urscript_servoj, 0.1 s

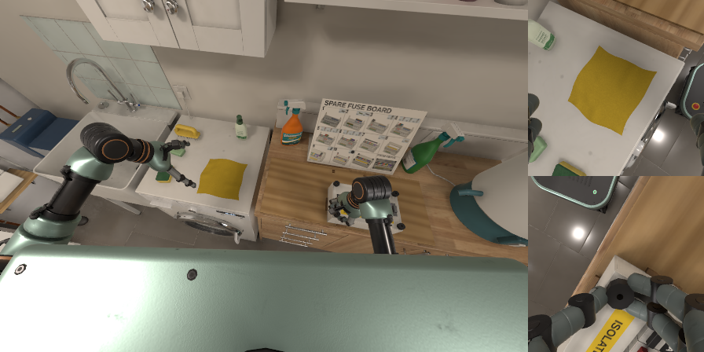R joints -15 14 125 14 -108 -16, 328 -277 98, 1 0 -100, 91 41 1, 14, tips 0 -15 145, 12 18 146, -12 15 146. L joints -3 51 130 61 -84 49, 439 270 257, 35 -32 -88, -92 -32 -25, 126, tips 0 75 145, 12 -74 147, -12 -74 147. Torso joints 926. Base. Camera 118 2 760, 49 1 -87, 3 -100 0
servoj([-0.2621, 0.2476, 2.1818, 0.2519, -1.8926, -0.2773]) # right
rq_move(226) # right
set_thumb([0.000, -0.015, 0.145]) # right
set_index([0.012, 0.018, 0.146]) # right
set_middle([-0.012, 0.015, 0.146]) # right
servoj([-0.0484, 0.8889, 2.2768, 1.0708, -1.4618, 0.8621]) # left
rq_move(0) # left
set_thumb([0.000, 0.075, 0.145]) # left
set_index([0.012, -0.074, 0.147]) # left
set_middle([-0.012, -0.074, 0.147]) # left
set_torso([0.926])
set_base([0.000, 0.000, 0.0000])

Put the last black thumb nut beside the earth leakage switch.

servoj([-0.2658, 0.2391, 2.1840, 0.2474, -1.8917, 0.2255]) # right
rq_move(254) # right
set_thumb([0.000, -0.006, 0.142]) # right
set_index([0.012, 0.010, 0.144]) # right
set_middle([-0.012, 0.008, 0.144]) # right
servoj([-0.0494, 0.8916, 2.2773, 1.0723, -1.4593, 0.8632]) # left
